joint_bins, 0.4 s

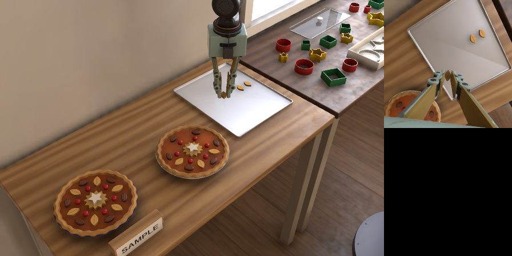R joints 62 46 94 -1 40 68, 419 -740 106, -1 0 -100, -77 64 0, 19. Torso joints 155. Camera 1292 67 998, -49 -55 -67, -74 67 -1

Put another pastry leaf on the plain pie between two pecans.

108 130 125 128 129 207 25 128
